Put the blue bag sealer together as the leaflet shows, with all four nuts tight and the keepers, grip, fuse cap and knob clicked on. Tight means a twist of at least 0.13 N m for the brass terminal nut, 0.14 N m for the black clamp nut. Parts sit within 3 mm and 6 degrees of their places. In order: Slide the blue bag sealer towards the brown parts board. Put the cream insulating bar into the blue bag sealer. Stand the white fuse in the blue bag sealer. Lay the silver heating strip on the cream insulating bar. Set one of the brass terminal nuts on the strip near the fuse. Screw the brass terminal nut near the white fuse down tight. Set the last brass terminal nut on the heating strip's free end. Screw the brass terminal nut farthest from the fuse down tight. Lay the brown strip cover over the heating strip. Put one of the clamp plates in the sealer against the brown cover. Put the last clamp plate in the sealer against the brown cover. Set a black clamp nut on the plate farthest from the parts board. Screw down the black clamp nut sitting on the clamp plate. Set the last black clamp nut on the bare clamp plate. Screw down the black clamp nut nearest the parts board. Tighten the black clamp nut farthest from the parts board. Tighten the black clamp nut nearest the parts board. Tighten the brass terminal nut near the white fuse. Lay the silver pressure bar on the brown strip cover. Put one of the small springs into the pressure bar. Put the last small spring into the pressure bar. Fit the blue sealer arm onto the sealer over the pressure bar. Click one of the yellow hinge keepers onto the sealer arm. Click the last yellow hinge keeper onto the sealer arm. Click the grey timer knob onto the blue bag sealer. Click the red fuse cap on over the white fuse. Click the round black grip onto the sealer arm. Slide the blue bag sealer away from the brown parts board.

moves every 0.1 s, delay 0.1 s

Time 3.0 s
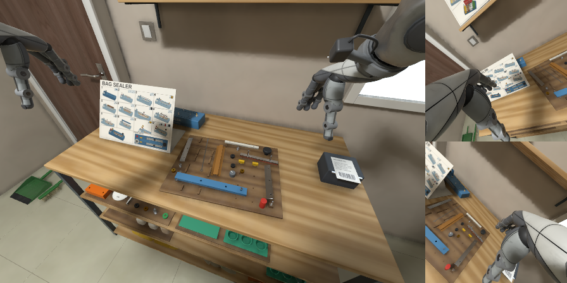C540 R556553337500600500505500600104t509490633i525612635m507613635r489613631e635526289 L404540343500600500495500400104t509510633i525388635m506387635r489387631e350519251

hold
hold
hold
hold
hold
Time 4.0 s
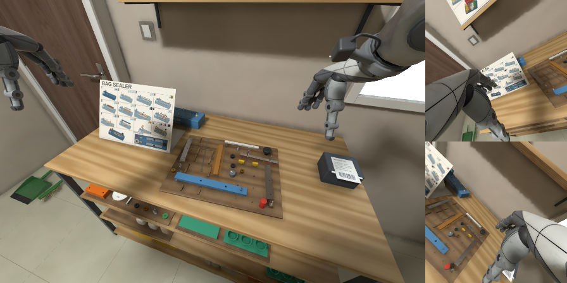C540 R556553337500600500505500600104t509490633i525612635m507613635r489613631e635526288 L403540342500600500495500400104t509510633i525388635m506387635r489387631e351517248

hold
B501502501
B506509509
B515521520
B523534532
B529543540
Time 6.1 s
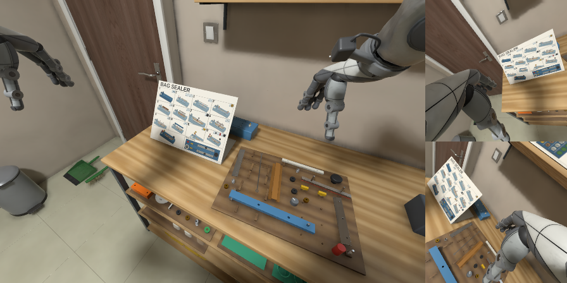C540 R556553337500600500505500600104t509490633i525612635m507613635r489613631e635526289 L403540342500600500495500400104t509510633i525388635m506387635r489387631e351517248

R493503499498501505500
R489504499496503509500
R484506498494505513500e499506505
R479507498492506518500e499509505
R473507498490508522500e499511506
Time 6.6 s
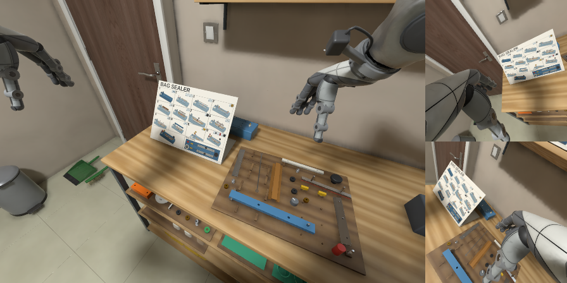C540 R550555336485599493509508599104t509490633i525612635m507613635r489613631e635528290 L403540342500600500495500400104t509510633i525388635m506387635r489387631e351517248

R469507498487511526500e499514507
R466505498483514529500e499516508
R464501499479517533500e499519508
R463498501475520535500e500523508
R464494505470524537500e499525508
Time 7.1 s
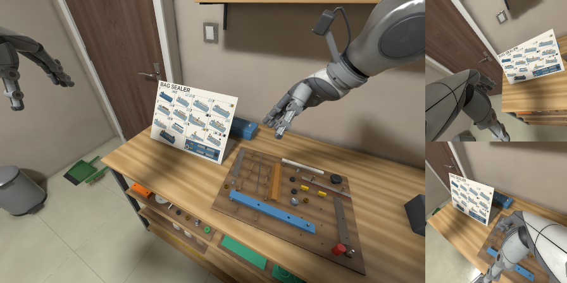C540 R530557335437574476519545587104t509490633i525612635m506613635r489613631e634535294 L403540342500600500495500400104t509510633i525388635m506387635r489387631e351517248

R466489510465527539500e498528508
R470485518460530540500e499530507
R476484526455531541500e498532506
R484484534449533541500e498533506
R493485542444533542500e497535504
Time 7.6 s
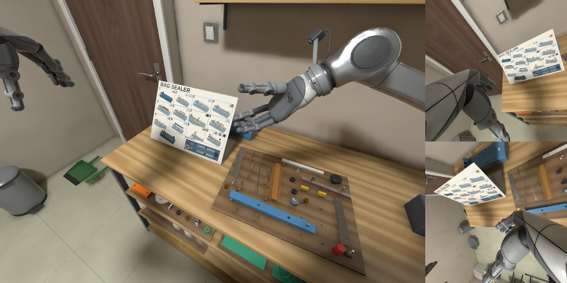C540 R512546347400494501494598517104t509490633i525612635m506613635r489613631e632551299 L403540342500600500495500400104t509510633i525388635m506387635r489387631e351517248

R501487549441533543500
R509490553439532544500
R517492554437531546500
R523493552436529549500
R528494548437527551500
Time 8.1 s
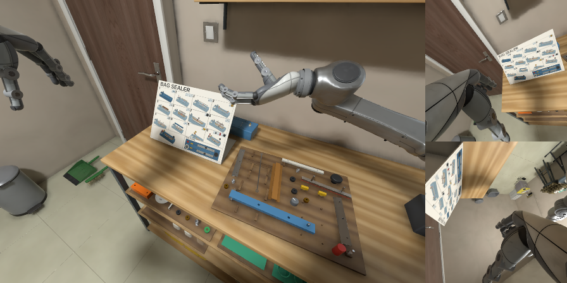C540 R518539377442474577420537452104t509490633i525612635m506613635r489613631e631565299 L403539342500600500495500400104t509510633i525388635m506387635r489387631e351517248

R530496541440525552500
R530499533445523552500
R529505526449521550500
R528511520452521548500e496513501
R526518513454521545500e497508501
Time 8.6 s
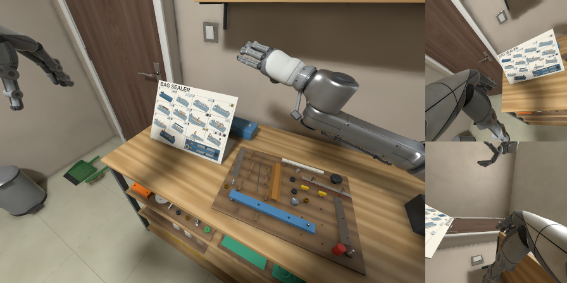C540 R533542395476527593422437498104t509490633i525612635m506613635r489613631e630572299 L403539342500600500495500400104t509510633i525388635m506387635r489387631e351517248

R524523507457521543500e497508501
R522528501460521539500e497508501
R520532496462521536500e497507501
R517533491465522531500e498504501
R515532487468522527500e497503502
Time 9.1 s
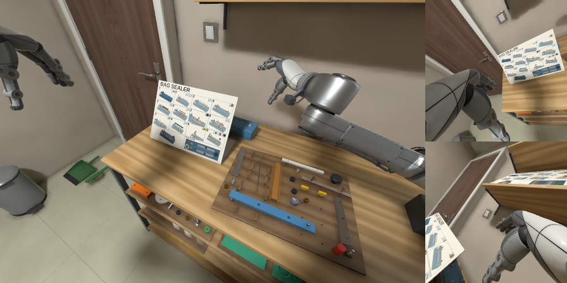C540 R544560396467572561495435576104t509490633i525612635m506613635r489613631e629575298 L403539342500600500495500400104t509510633i525388635m506387635r489387631e351517248

R513530484471521522500e498502502
R512529482474519518500e498502502
R510527481477518515500e498501502
R509523481480517511500
R508518481483515508500
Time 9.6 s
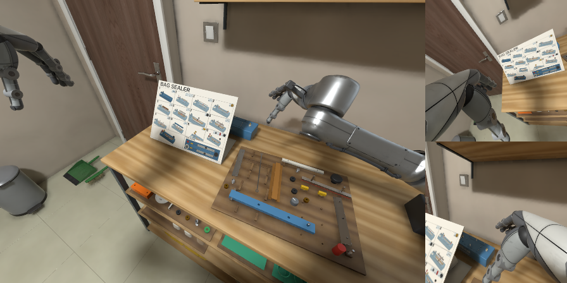C540 R550576386458582538540479589104t509490633i525612635m506613635r489613631e629577298 L403539342500600500495500400104t509510633i525388635m506387635r489387631e351517248

R507515483486512506500
R506512486489509504500
R505508489492507502500
R503504492495505501500
R502501496
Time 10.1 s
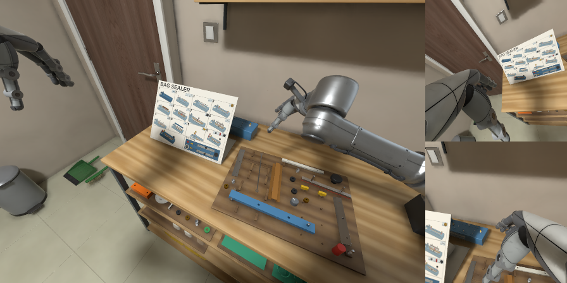C540 R552582380457585531554497584104t509490633i525612635m506613635r489613631e628578298 L403540342500600500495500400104t509510633i525388635m506387635r489387631e351517248

R501500498499500500500
hold
hold
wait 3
R500499500
hold
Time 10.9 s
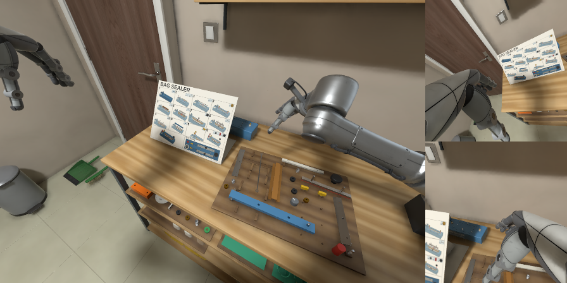C540 R552582380457585530555498584104t509490633i525612635m506613635r489613631e628578299 L403540342500600500495500400104t509510633i525388635m506387635r489387631e351517248

hold
hold
R500503507
R500509517
R499518529
R497525538e483512513
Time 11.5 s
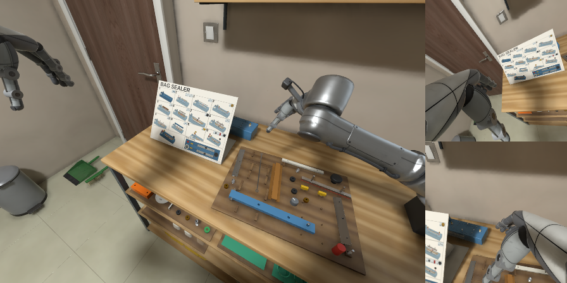C540 R552584384457585530555498584104t509490633i525612635m506613635r489613631e627579300 L403539342500600500495500400104t509510633i525388635m506387635r489387631e351517248

R497530545e480512515
R497532547e478512516
R498533547
R498533547
R497535546
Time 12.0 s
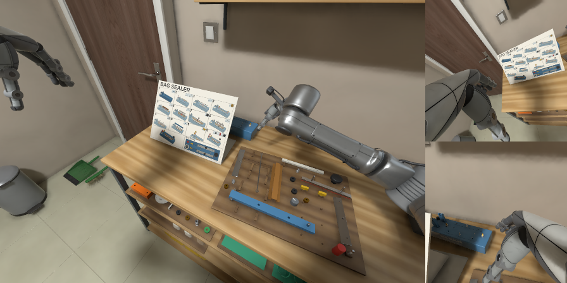C540 R550599406457586529554499584104t509490633i525612635m506613635r489613631e616584307 L404540342500600500495500400104t509510633i525388635m506387635r489387631e351517248

R497535545
R497533543e468507518
R498531540
R499525529
R500518517
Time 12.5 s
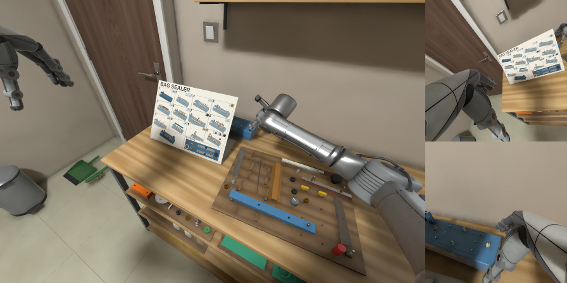C540 R548619431457586528554499584104t509490633i525612635m506613635r489613631e598589317 L404540341500600500495500400104t509510633i525388635m506387635r489387631e351516247

R500509507 L501499498
R501502502
hold
hold
R497506500500501501500
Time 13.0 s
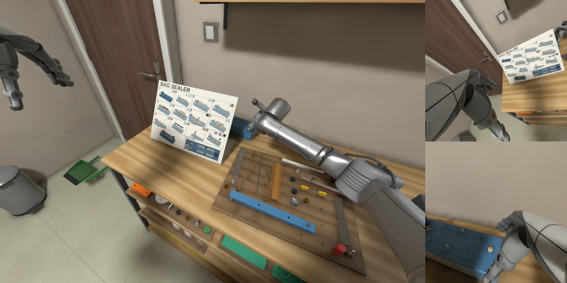C540 R548622435457585530554498584104t509490633i525612635m506613635r489613631e596590318 L404540341500600500495500400104t509510633i525388635m506387635r489387631e351516247

R495512501
R494515501
R495515501501501500500
R496514501
R498512501
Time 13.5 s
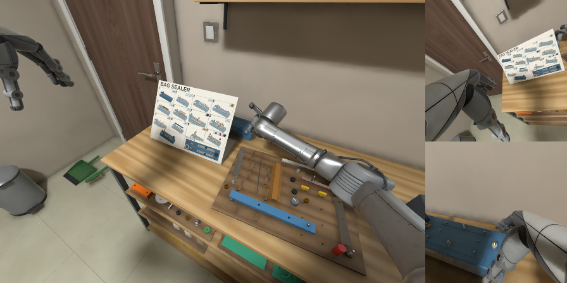C540 R545629436457585530556499583104t509490633i525612635m506613635r489613631e592594318 L404540342500600500495500400104t509510633i525388635m506387635r489387631e351517247

R499507500
hold
R501501500t500504501
hold
Rm500498500r500498500
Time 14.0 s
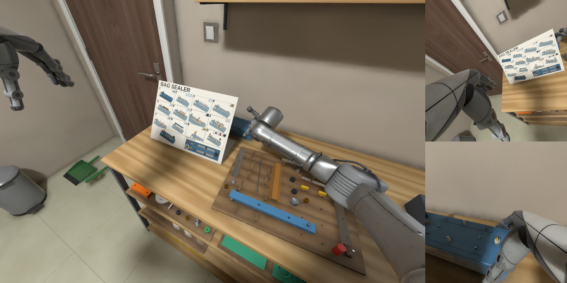C540 R545632436457585531556498583104t508488632i525613635m506613635r489613631e591595318 L404540342500600500495500400104t509510633i525388635m506387635r489387631e351517248

Rt500502501m500495500r500495500
Rm500495500r500495500
Rm500495500r500495500
Rt500502501m500495500r500495500
Rm500495500r500495500
Rm500495500r500495500
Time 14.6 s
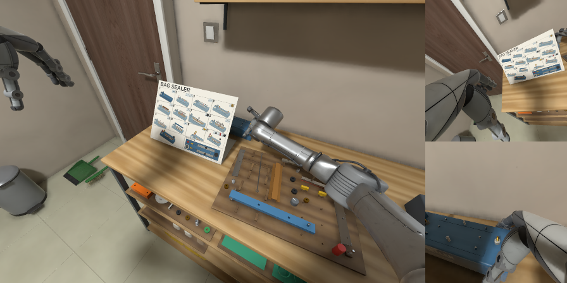C540 R545632436457585531556498583104t508486632i525613635m506605635r489605631e591595318 L404540342500600500495500400104t509510633i525388635m506387635r489387631e351517248

Rt500518504i500492502m500497500r500498500
Rt501532505i499484504m500493500r500496501
Rt501544504i499479504m500489500r500494501
R502500499t500540503m500487500r500492501
R506500498t500537503i499479504
R511500495t499536502m500486499
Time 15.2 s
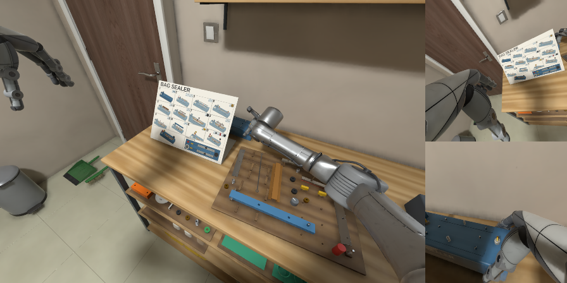C540 R545631436457585531556498583096t509494634i525609636m506604635r489605631e591595318 L404540342500600500495500400104t509510633i525388635m506387635r489387631e351517248

R517500491t499536502e515498494
R525500487t501539502i498479504m500489500r500495500
R534500482500499500500t501538502
R540501479t500537502
R542505479499498500500t500536501r500494501
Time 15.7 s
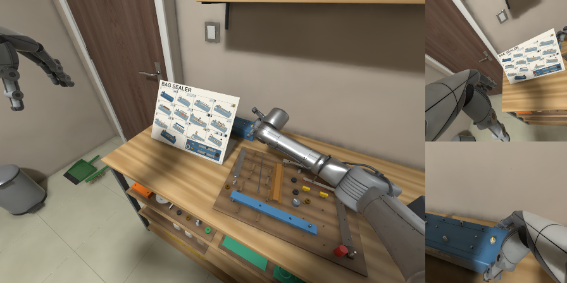C541 R551630432457585532556497583093t510497635i528608636m508605636r489605631e599595314 L404540341500600500495500400104t509510633i525388635m506387635r489387631e353516247

R541506481t500535501r500503500
R532501483499498501500t498518496i498488499m499493499r500495500
R529498482t502526486i499472491m499473496r500496500e526494483
R524497485500499500500t501503499i501517497m500499500r499500500
R514499491t499493502i501531498m500505501r499500500
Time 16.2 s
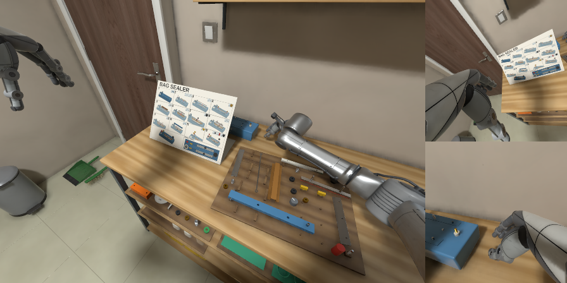C540 R570632422457585530554498584012t518546629i523572635m506577634r489597632e615594303 L403540342500600500495500400104t509510633i525388635m506387635r489387631e351516247

Rt497487504i501526499m500506501r500496500
Rt500498501i500503498m500495500r500496500
Ri500496500m500495500r500496500
R506499495t500501500i500495500m500495500r500495500
R519498488t500502500i500495500m500495500
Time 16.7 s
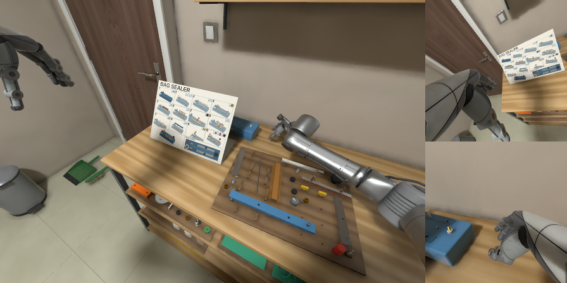C540 R572632421457585529554498584039t516536634i525601635m506582635r488594632e616594302 L403540342500600500495500400104t509510633i525388635m506387635r489387631e351517248

R530499483500499500500t500501500i500495500m500495500r500495500
R534500481500498500500i500495500m500495500r500495500
R533500481t500501500i500495500m500495500r500495500
R533499481500499500500i500495500m500495500r500495500
R532499481500498501500t500502500i500495500m500495500r500494500e521488480
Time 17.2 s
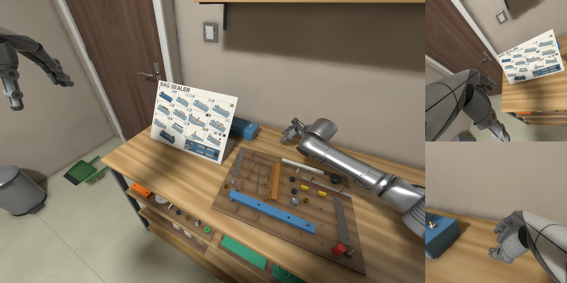C540 R586632414457585529553498585030t516537634i525593635m506574635r488586632e626592294 L403540342500600500495500400104t509510633i525388635m506387635r489387631e351517248

R533499481i500495500m500495500r500494500e521486479
R533499481500499500500t500502500i500495500m500495500r500494500
R533499481500499500500t500502500i500495500m500495500r500494500
R533500481500498500500t500502500i500495500m500495500r500494500
R533499481t500502500i500495500m500495500r500494500
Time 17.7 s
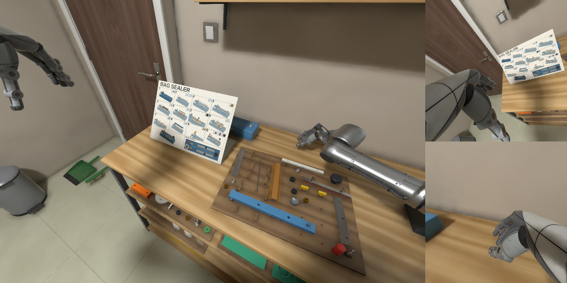C540 R603632405456585528551498586019t517540634i525585635m506566635r489576632e636587282 L403540342500600500495500400104t509510633i525388635m506387635r489387631e351517248

R533499481499499500500t500503500i500495500m500495500r500494500
R533499481499499500500i500495500m500495500r500494500
R533499482500499500500t500503500i500495500m500495500r500494500
R533499482500499500500t500503500i500495500m500495500r500494500
R532499481i500495500r500494500e510481485
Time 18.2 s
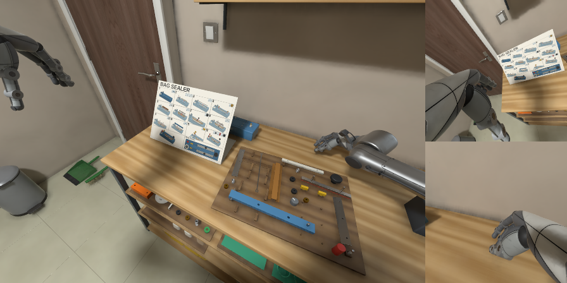C540 R620632396455585527549498587007t517544634i524576635m506558635r489566632e644579272 L403540342500600500495500400104t509510633i525388635m506387635r489387631e351517248

R531499481500499500500i500495500r500494499
R529499483i500495500r500494499
R525499485i500495500r500495500
R520499488i500495500
R515499491i500495500
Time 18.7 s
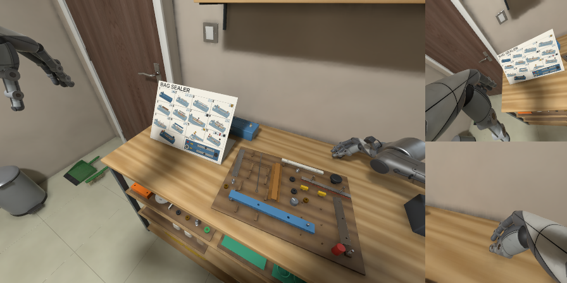C540 R635632387454585526547498588000t518545635i524568636m506555636r489557631e648571264 L403540342500600500495500400104t509510633i525388635m506387635r489387631e351517248

R510499494i500495500
Ri500494500
R501498498i500494500
Ri500494500
R499499499500499500500t501506498i500496499m500498499
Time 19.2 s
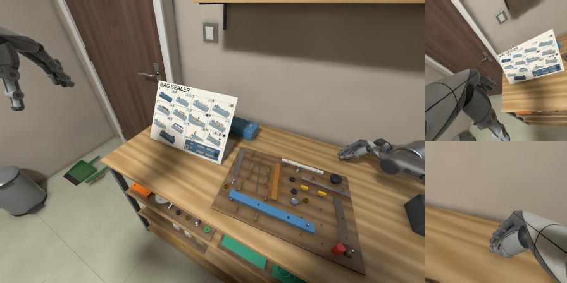C540 R640632385454585526548498588000t518545635i525559636m506555636r489555632e649569263 L403540342500600500495500400104t509510633i525388635m506387635r489387631e351517248

Rt502520492i498490495m500494497
Rt503524490i498488494m500493496
Rt501516494i498492497m500496498
Rt502511495i498495498
Rt499498500i500507502m499492491r500497497
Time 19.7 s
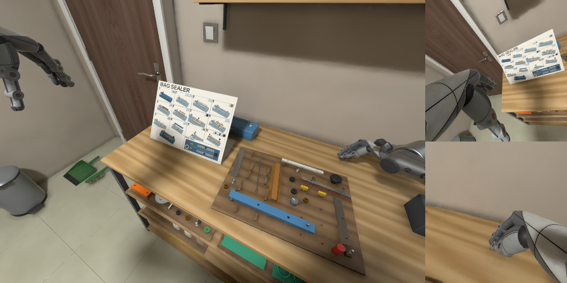C540 R640632385454585526547499588000t518549633i525559636m507554635r489555632e649568263 L403540342500600500495500400104t509510633i525388635m506387635r489387631e351517248

Rt496476504i499528504m498486475r500486483
Rt492455503i497539502m499489458r501482461
Rt492448498i493540497m500499458r500491452
Ri494527495r500504462
Rt497483496i495514496m501504492r500507482
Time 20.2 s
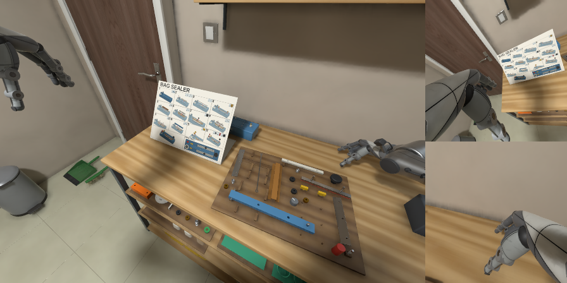C540 R640632385454585526547498588059t510499635i520604637m506544586r489538582e649568263 L403540342500600500495500400104t509510633i525388635m506387635r489387631e351517248

Rm501502496
hold
R497498501501499499500t500503501i499496501
R490495505502496498500t501507501i500492501
R481493510503492497500t501509501i500490501
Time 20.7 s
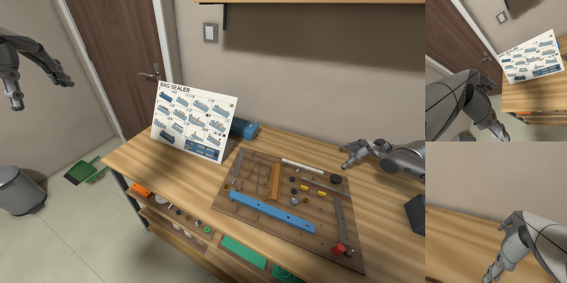C540 R640632385455585526546497589070t509491633i516609635m507547580r489543572e649569263 L403540342500600500495500400104t509510633i525388635m506387635r489387631e351517248

R471492515505488495500t501510500i500490500
R465492518506486493500t502509499i500490499
R462491519507485492500t502509498i500490496
R461492520507484492500t502509495i500490493
R461492520506484492500t502509492i500491490
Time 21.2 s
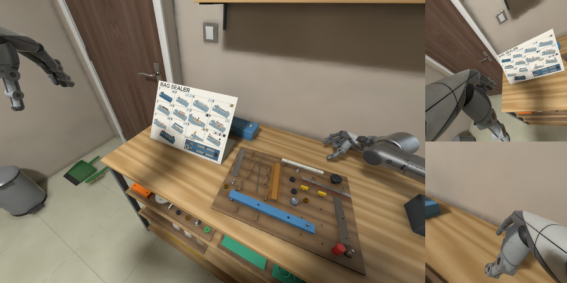C540 R624628394458588524523485596045t512508633i516591633m507547580r489543572e647571270 L403540342500600500495500400104t509510633i525388635m506387635r489387631e351517248

R461492520505485491500t502510490i500491492e489500527
R461492520505485491500t502510493i501491496
R461491520505485491500t502509497i501491499
R461492520505485490500t501507499i501495500
R461493520504485489500i501495500
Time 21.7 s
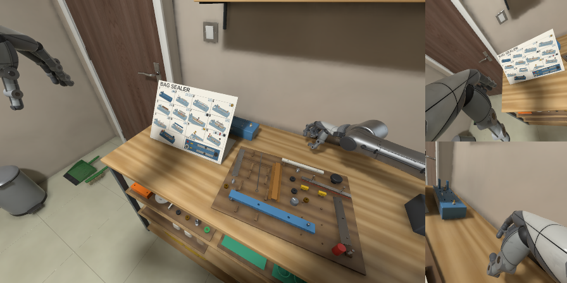C540 R602624406468592522489474596020t515524622i517575624m507547580r489543572e639572285 L403539342500600500495500400104t509510633i525388635m506387635r489387631e351517248

R461493520504485489500t500504500i500497500
R461492520503485489500t500501500
R462492520503486488500t500501500i501495499m500500499r500500499
R461492520503486487500i500499500m500500501
R461493519503487487500t500501500i500499500m500500501
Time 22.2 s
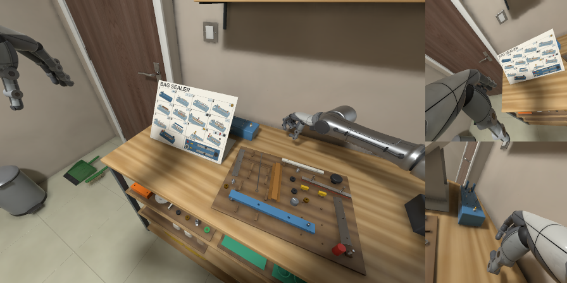C540 R584622416481596520462474589015t516527622i518570623m507547580r489543571e631571298 L403539342500600500495500400104t509510633i525388635m506387635r489387631e351517248

R461494519502487487500t500502500i499502500
R461494520502487487500e466491533
R460494520502487486500t500502500i500501500
R460494520502488486500
R461495519501489485500
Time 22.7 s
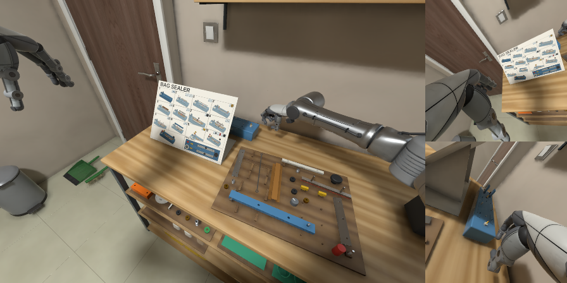C540 R564620426499598521436483575014t516529622i518572623m507547581r489543571e615568314 L403540342500600500495500400104t509510633i525388635m506387635r489387631e351517247

R462496518501489485500
R466497516501490487500
R474500512501493490500
R485500507501496493500
R494500502
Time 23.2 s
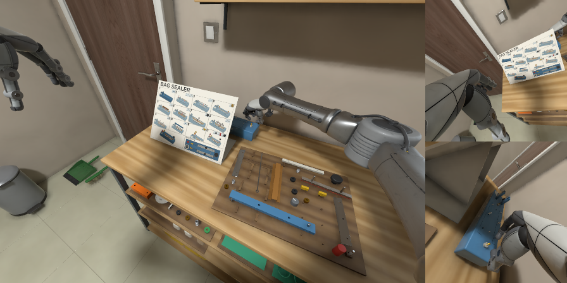C541 R548619435517596523423498563013t516530622i518572623m507547581r489543571e594564327 L404540341500600500495500400104t509510633i525388635m506387635r489387631e352516247

hold
hold
hold
hold
R502503498
R503508497
